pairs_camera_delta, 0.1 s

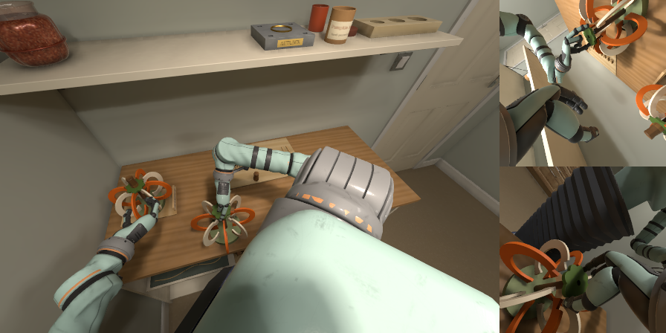R -97 143 640, -24 65 72, 3 75 -66, 37, tips 13 8 104, 13 78 106, 5 38 53. L -293 109 493, -55 -44 71, -82 42 -38, 35, tips 12 -15 104, 18 -63 105, 3 -63 105. Base. Head -57 49. Camera 750, 0 -65 -76

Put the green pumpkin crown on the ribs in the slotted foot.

R: position x=+1 y=+2 z=+3 rotation rx=+0.0 ry=+0.0 rz=+0.1 grip=-15 thumb thumb_x=+0 thumb_y=+11 thumb_z=-1 index index_x=+0 index_y=-12 index_z=+1 middle middle_x=+0 middle_y=+0 middle_z=+1 | L: position x=+0 y=+0 z=+0 grip=+1 thumb thumb_x=+0 thumb_y=+0 thumb_z=+0 index index_x=+0 index_y=+0 index_z=+0 | base forward=+0 left=+0 turn_left=+0.0
